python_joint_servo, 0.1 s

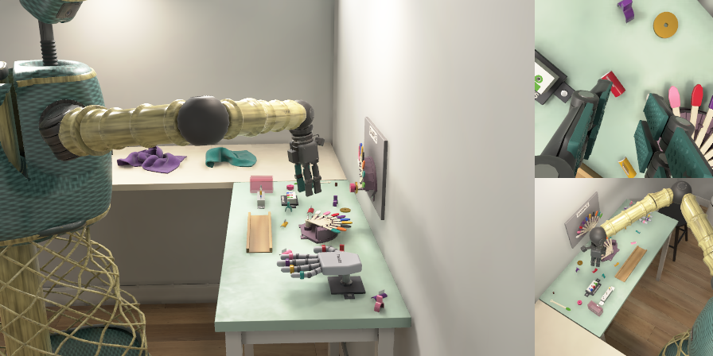R joints 113 61 63 107 -87 -74 40, 739 -362 91, 14 0 -99, 8 -100 1, 36. Torso joints 554. Camera -6 -1924 677, 35 89 -31, 93 -37 -2
arm.servo_j([1.972, 1.063, 1.095, 1.876, -1.521, -1.294, 0.695])
arm.gripper.move(0.036)
torso.move(0.554)

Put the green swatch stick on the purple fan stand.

arm.servo_j([1.927, 0.995, 1.136, 1.826, -1.456, -1.268, 0.251])
torso.move(0.555)
